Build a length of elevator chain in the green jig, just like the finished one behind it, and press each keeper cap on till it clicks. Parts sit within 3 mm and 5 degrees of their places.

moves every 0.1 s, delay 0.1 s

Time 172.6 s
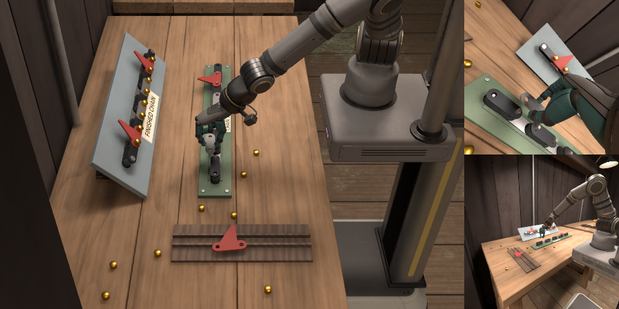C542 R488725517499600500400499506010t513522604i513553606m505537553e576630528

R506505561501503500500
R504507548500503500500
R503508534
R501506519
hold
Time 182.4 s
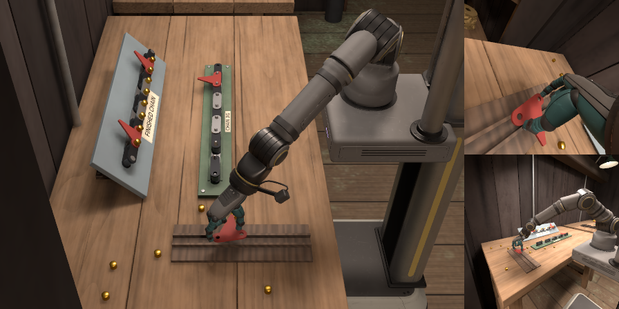C542 R496730454500600500414501449036t513506605i512570605m505538553e568643517

R492486564500462500500e453466579
R492491568499461500500e455478582
R491494569499461500500
R491496570499460500500
R491497570499460500500
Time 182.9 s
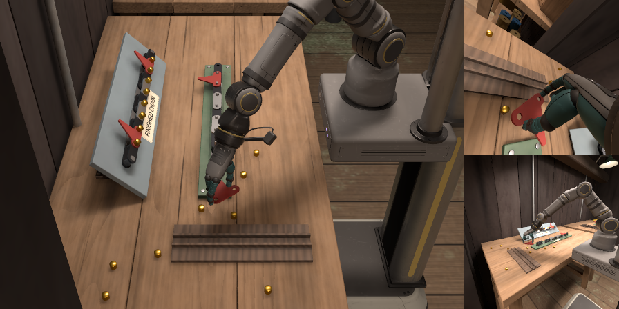C542 R494726476500600501446501416036t513506605i512570605m505538553e554634542

R491498570499460500500
R492499568499461499500
R492502565499461499500
R494506556499464499500
R495508543499470499500
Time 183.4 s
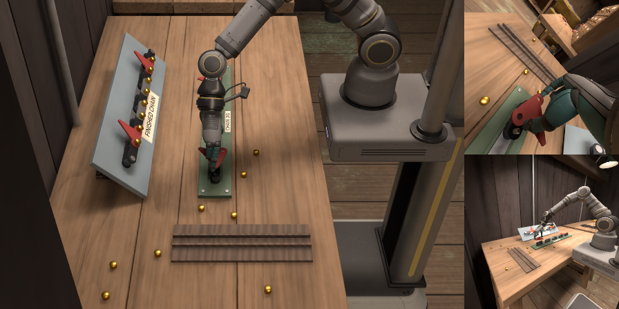C542 R490725506499600500503500400036t513506605i512570605m505538553e544639566

R497507527500479499500
R498504514
hold
hold
hold
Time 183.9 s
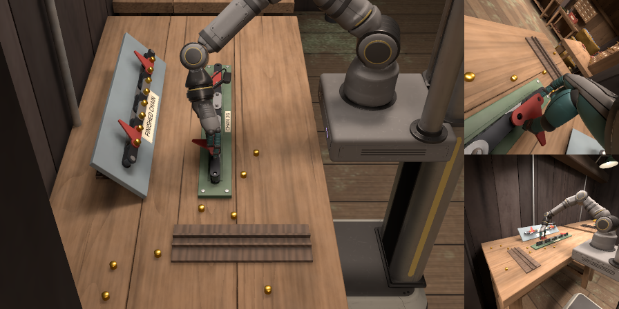C542 R489728515500600499526500403036t513506605i512570605m505538553e541642569

hold
hold
hold
R501500500
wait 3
R500501500500499500500
R500503500t499514499m500500499
R500504500
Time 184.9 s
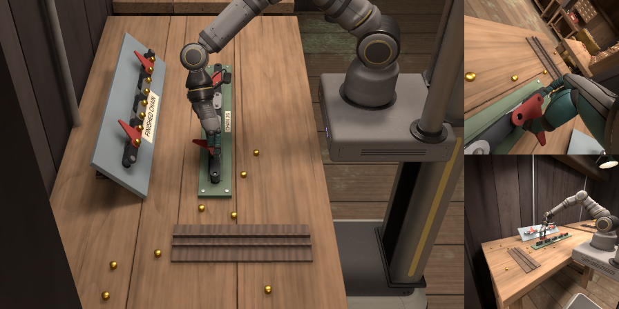C542 R489728515500600500526500403036t513506605i512570605m505538553e541642569

R500504501
R500505501499500501500
R500506501
hold
R500502501500500500500
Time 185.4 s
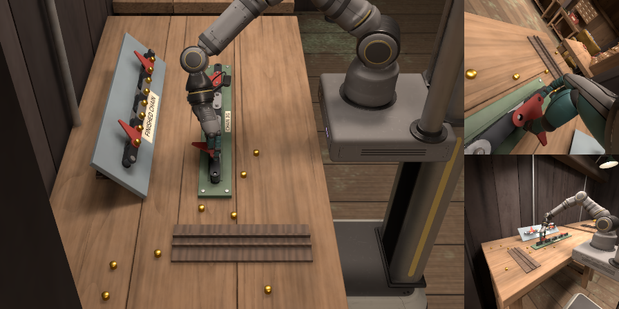C542 R489730515499600499527499404036t511506604i512570605m505538552e540643569

Rt502514499
hold
hold
R500500500
R500501500t500510500i501489499
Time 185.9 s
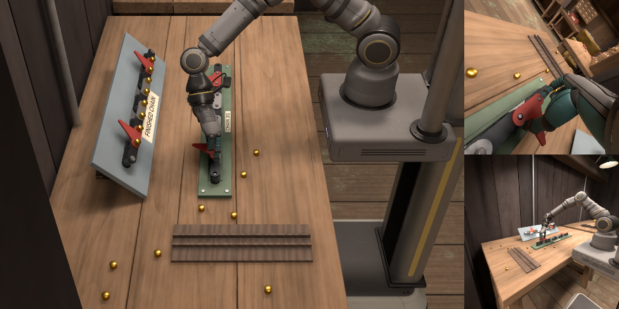C542 R489731515499600499527499404036t513506604i512570605m505538552e540644569

Rt500503500i500496500
R500501501t500499500i500501500
Rt500499500
Rt500499500i500502500
Rt500498500i500502500
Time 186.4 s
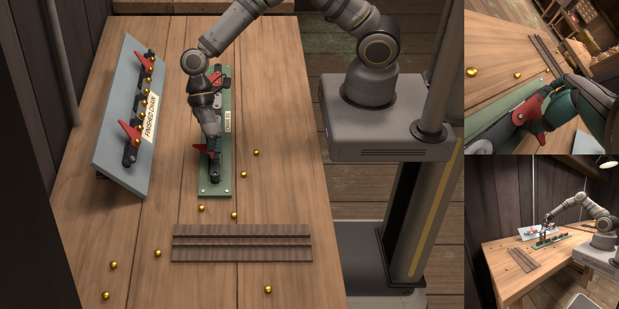C542 R489731515499600499527499404038t513503604i512572605m505538552e539644569

Rt500495500i500507500m500500502
Ri500507500m500499505
hold
Rm500500505
R500498500m500500505
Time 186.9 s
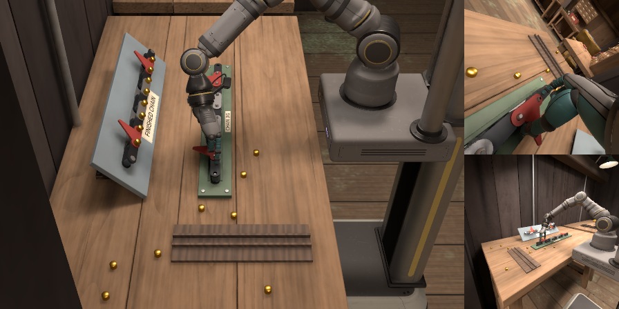C542 R489731515499600499527499404046t512499604i512579605m505537556e539644569

R500493499m500500504
R500487496500502500500m500500503
R498486486500507500500t500501500
R496488473500513500500t500503500i500498500
R493493459500518500500t500509500i500492500
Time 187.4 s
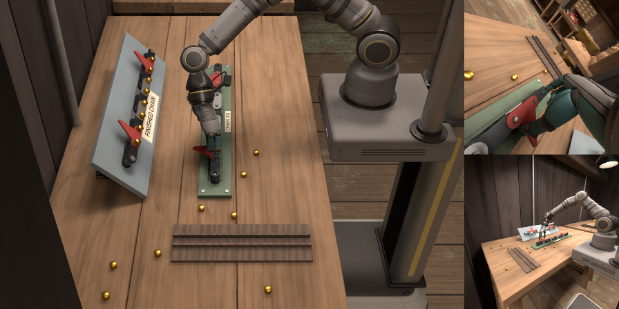C542 R489728513499600499525499403047t513498604i512579605m505537562e540643569

R492497449500520500500t500512500i500489500
R491499444500521500500t500511500i500489500
R491502443500521500500t500510500i500489500
R492508445500521500500t500509500i500490500
R492515449500520500500t500508500i500494500
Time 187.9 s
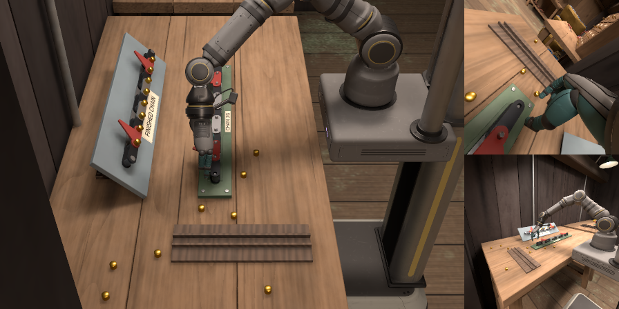C542 R486727492500600500495500400024t512514605i512564606m505537562e540643556

R494517460499517500500t500499500i500496500
R496516472499514500500t501504499i501492498m500500499
R498511485t500499500i500499500m500499500
R499506494500505501500t501505499i501496499
Rt500501500i500503500m500500501
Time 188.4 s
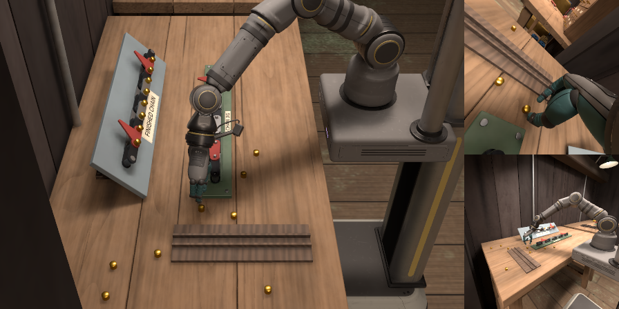C542 R484733478501600500476500403015t513519604i513556605m505537562e539647548

R500500501i500502500
hold
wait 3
R499499502
hold
hold
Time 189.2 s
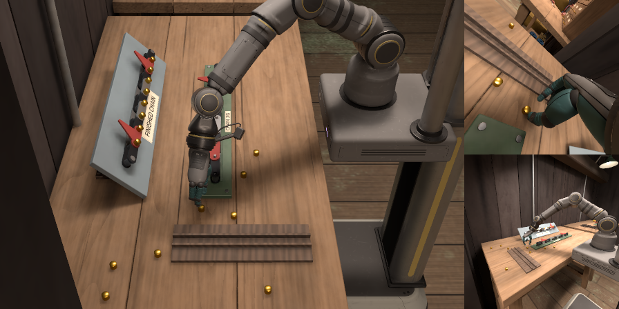C542 R483734478500600500474500403015t513520604i513558605m505537563e539647547

R500499501
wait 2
R501508500
R501516500
R501520500
R500518501t500502500i500499500
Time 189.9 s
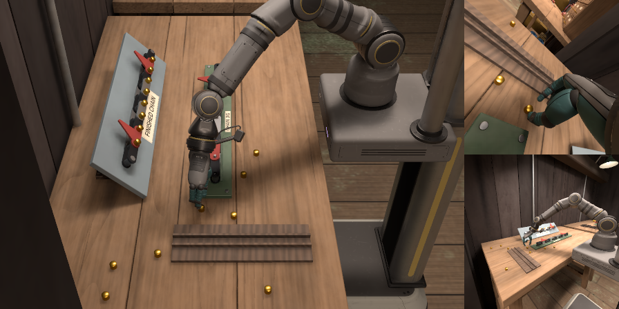C542 R484736478500600500474500403015t513520604i513558605m505537563e539648547

R500512501t500503500i500498500m500500499
R500507501t500501500i500499500
R500503500t500502500i500498500
Rt500506499i500495499m500500498
Rt500501500i500499500m500500501
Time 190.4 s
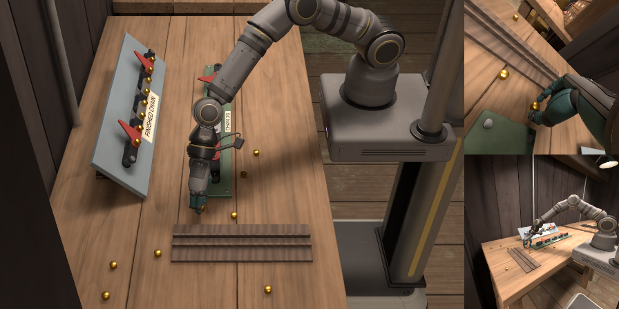C542 R483741478500600500474500403010t513523604i513555605m506537561e537651547

Rt500500501i500500501
Rt500502501i500498501
Ri500496500
Rt500505500i500494500
Rt499506500i500495500
Rt500503499i500498499
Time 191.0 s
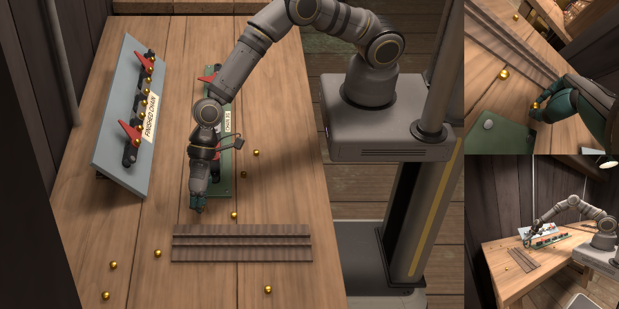C542 R484741478500600500474500403005t513526605i513551606m506536563e537651547

Rt501506498i501494498m500500498
Rt501507497i501493497m500500497
Rt500508498i501492498
Rm500500497
hold
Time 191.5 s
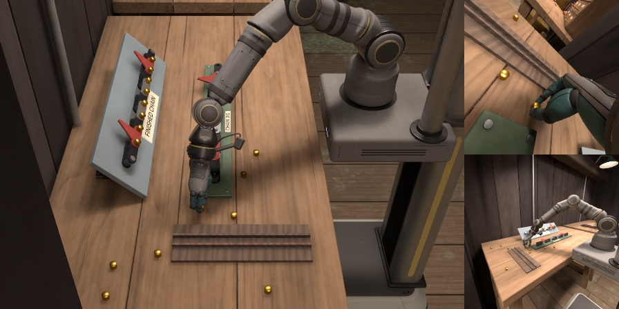C542 R484741478500600500474500403003t513528604i513551605m506537560e537651547

Rt501508498m500500497
hold
hold
R500485503499501500500m500500497
R501471506499503500500
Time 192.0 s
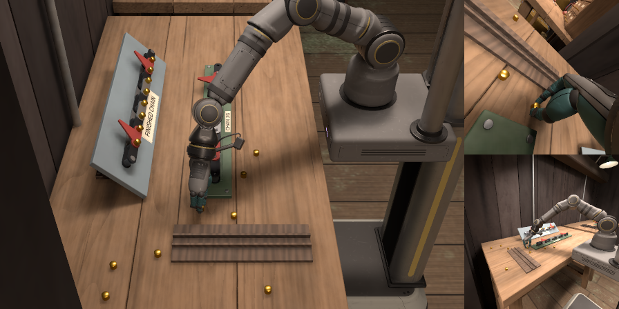C542 R484741478500600500474500403003t513528605i513551606m506537557e537651547

R504460519500509500500
R508460534500516500500
R511467551500522500500
R514476562500525499500
R515488565500526499500
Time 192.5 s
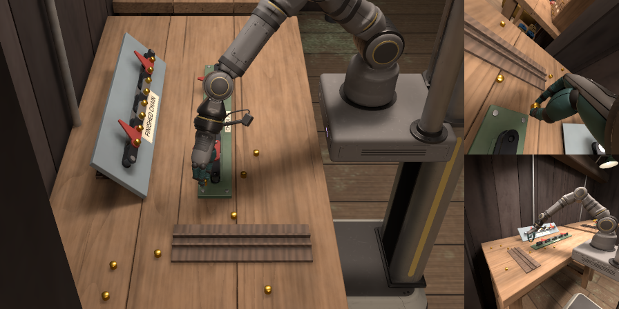C542 R486727489499600499457499409003t513528605i513551606m506537554e545639552

R514496562501525499500
R511502549501522500500
R508504535501517500500
R504503520500511500500
hold
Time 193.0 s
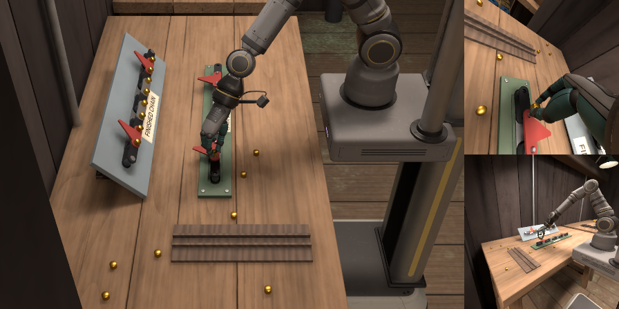C542 R491726510500600500431500428003t513528605i513551606m506537554e557628562

hold
hold
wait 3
R500502501501500500500
R500504501
R500505500
